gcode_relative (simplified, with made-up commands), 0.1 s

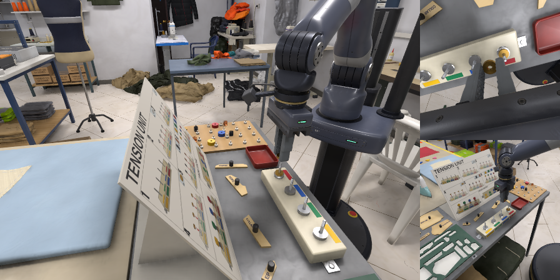R 575 6 121, -1 0 -100, -63 -78 1, 19. Base. Camera 1023 185 419, -64 -58 -50, -66 75 -2

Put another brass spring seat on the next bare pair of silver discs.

G91 G1 X2.7 Y9.5 Z0.7 A0.0 B0.0 C0.0 S13.4
